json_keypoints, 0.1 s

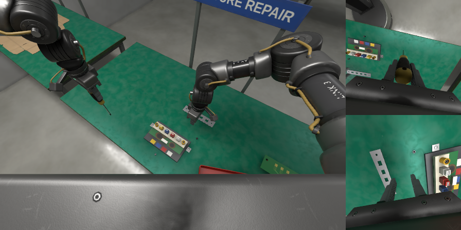R 469 -113 874, 1 0 -100, -81 59 -1, 39. L 471 301 1074, -1 0 -100, 60 80 0, 32. Base. Head 0 60. Camera 117 0 1528, 50 0 -87, 0 -100 0
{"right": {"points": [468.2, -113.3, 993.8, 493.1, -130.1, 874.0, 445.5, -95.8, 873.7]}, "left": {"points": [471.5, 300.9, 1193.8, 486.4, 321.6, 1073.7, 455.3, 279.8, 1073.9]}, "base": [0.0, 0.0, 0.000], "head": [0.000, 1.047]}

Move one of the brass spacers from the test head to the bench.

{"right": {"points": [420.2, -86.9, 994.1, 443.4, -103.2, 874.2, 397.8, -70.3, 874.1]}, "left": {"points": [471.5, 301.2, 1194.3, 476.8, 309.1, 1074.3, 464.9, 293.0, 1074.3]}, "base": [0.1, 0.0, 0.000]}
